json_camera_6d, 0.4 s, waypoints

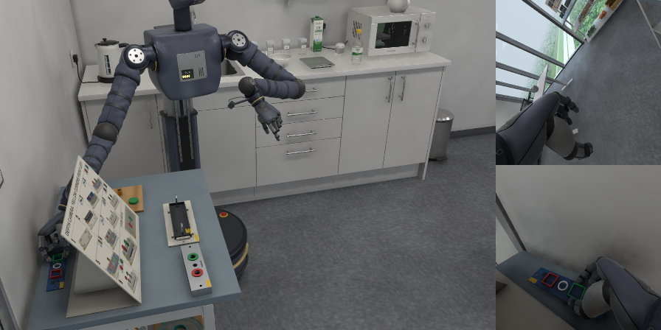R -579 277 1360, 27 96 -12, -91 21 -36, 17, tips 15 25 124, 15 70 126, 6 44 66, -10 40 59, -22 40 53. L 100 -125 1830, 31 75 59, -50 -39 77, 43, tips 15 -7 124, 15 -86 125, 6 -43 75, -10 -40 66, -21 -39 60. Base. Camera 897, -2 -88 -48
{"right": {"position": [-0.579, 0.277, 1.360], "rotation": [0.313, -0.206, -0.927, -0.910, 0.212, -0.355], "gripper": 0.017, "thumb": [0.015, 0.025, 0.124], "index": [0.015, 0.070, 0.126], "middle": [0.006, 0.044, 0.066], "ring": [-0.010, 0.040, 0.059], "little": [-0.022, 0.040, 0.053]}, "left": {"position": [0.100, -0.125, 1.830], "rotation": [-0.804, 0.538, -0.253, -0.504, -0.392, 0.769], "gripper": 0.043, "thumb": [0.015, -0.007, 0.124], "index": [0.015, -0.086, 0.125], "middle": [0.006, -0.043, 0.075], "ring": [-0.010, -0.040, 0.066], "little": [-0.021, -0.039, 0.060]}, "base": [0.000, 0.000, 0.000]}

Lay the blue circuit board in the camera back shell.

{"right": {"position": [-0.590, 0.249, 1.393], "rotation": [0.314, -0.208, -0.926, -0.910, 0.212, -0.356], "gripper": 0.002, "thumb": [0.017, 0.037, 0.121], "index": [0.017, 0.057, 0.122], "middle": [0.006, 0.045, 0.063], "ring": [-0.010, 0.042, 0.057], "little": [-0.022, 0.041, 0.051]}, "left": {"position": [0.100, -0.125, 1.830], "rotation": [-0.804, 0.538, -0.253, -0.504, -0.391, 0.770], "gripper": 0.043, "thumb": [0.015, -0.007, 0.124], "index": [0.015, -0.086, 0.125], "middle": [0.006, -0.043, 0.075], "ring": [-0.010, -0.040, 0.066], "little": [-0.021, -0.039, 0.060]}, "base": [0.000, 0.000, 0.000]}
